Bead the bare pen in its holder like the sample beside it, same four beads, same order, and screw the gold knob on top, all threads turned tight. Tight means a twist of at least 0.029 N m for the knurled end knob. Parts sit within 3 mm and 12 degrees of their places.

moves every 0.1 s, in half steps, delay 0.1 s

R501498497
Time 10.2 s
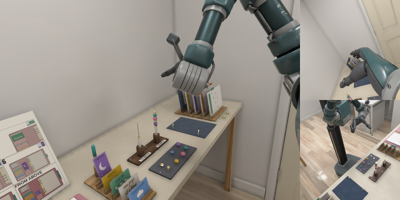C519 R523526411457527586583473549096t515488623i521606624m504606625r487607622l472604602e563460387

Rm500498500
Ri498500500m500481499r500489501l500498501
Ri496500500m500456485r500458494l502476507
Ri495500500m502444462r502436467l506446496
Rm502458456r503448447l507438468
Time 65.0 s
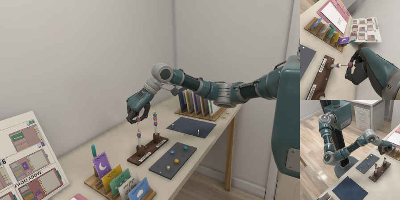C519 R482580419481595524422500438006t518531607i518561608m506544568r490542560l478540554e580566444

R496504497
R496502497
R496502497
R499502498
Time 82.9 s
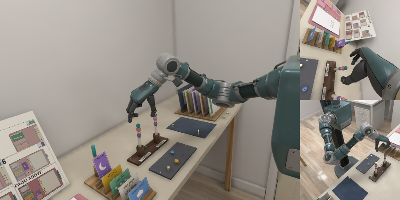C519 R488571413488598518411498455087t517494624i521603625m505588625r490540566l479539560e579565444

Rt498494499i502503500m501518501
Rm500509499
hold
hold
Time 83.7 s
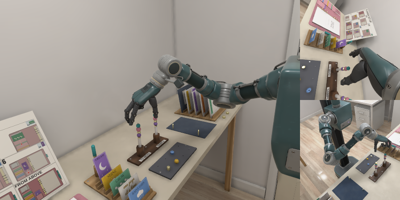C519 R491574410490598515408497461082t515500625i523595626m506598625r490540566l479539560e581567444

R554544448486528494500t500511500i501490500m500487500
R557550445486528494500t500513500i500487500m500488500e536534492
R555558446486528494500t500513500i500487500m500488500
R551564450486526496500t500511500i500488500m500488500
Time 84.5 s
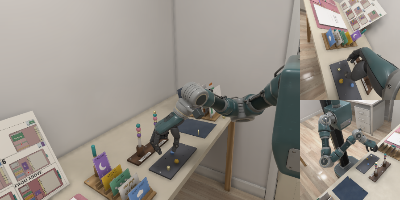C519 R510600392500600500400500493039t515520624i524574625m506575625r490540566l479539559e597584437

R503550494i500497500m500497500
R501530497t500506499i500496499m500496499r500500498l500500498
R501514497t500500499i500499500m501500500r500500501l500500501
R500506500t500504499i500497500m500498500r501500500l500500499
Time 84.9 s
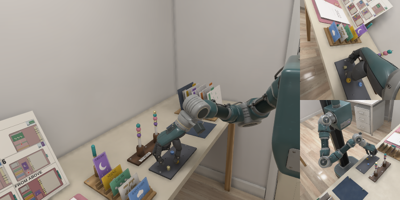C519 R511608392500600500400500494029t515526624i524569625m506571625r490540564l479539558e601587435

Rt500498501i500501501r500500502l500500501
R501500497t500501500i500499500m500499500r500501500
Rt500498501i500501500r500500501
hold
Ri500501500
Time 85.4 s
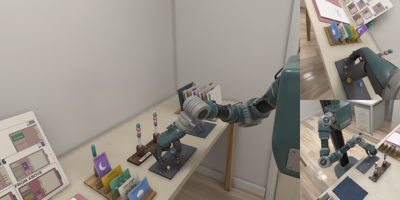C519 R511608392500600500400500494031t515524625i524569625m506570625r490540566l478539559e601587435

Rt500499500
R499500498
R499512498
R498522501
R500526500
R499524498
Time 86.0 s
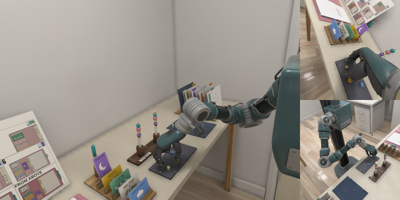C519 R510611392500600500400500494031t515524624i524570625m506570625r490540566l478539559e602588435

R501516497
R501508497
R501504497
hold
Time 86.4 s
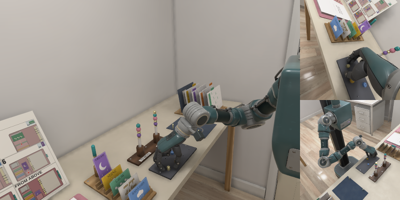C519 R511614392500600500400500494031t515524624i524570625m506570625r490540566l478539559e603588434

hold
Rt500505500i500495500m500496500
hold
Ri500495500m500496500
Rt500505500i500495500m500496500
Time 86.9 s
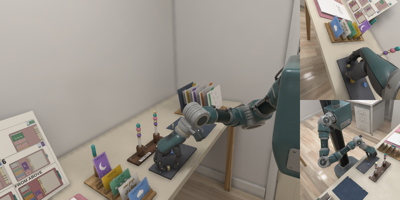C519 R511614392500600500400500494025t515526625i524565625m506567625r490540566l478539559e603588434

Rt500505500i500495500m500496500
Rt500505500i500495500m500496500
R499502498t500506500i500494500m500496501
Rt500506500i500494500m500496501
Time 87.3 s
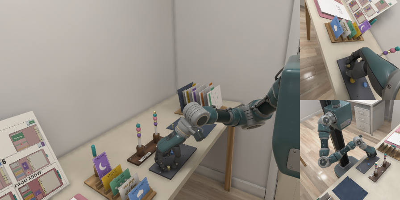C519 R511614392500600500400500494016t515530625i524560626m506562625r490540566l478539559e603588434

Rt500507500i500494500m500495500
Rt500507499i500494499m500494499
Rt500504499m500494499
Rt501506498i499498499m500498499
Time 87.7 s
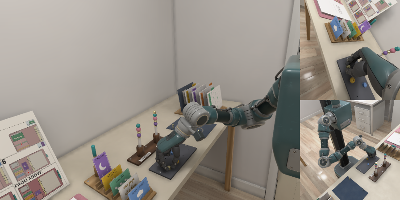C519 R510614392500600500400500494007t514533625i524554626m506557626r490540566l478539559e603588434

Rt501512497i498496499m500497498r500500498l501500499
Rt502518495i498494498m499495497r500500497l501500497
Rt502518494i498492497m499494497
Rm499493496r500500497
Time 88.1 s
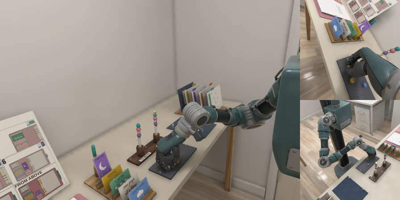C519 R510614392500600500400500494005t515535625i524554626m506557625r490540564l479539557e603588434

Rr500500497l500500498
Rt502515495m500492496l501500498
Rr500500497l501501498
R501494497r500500497l500501498
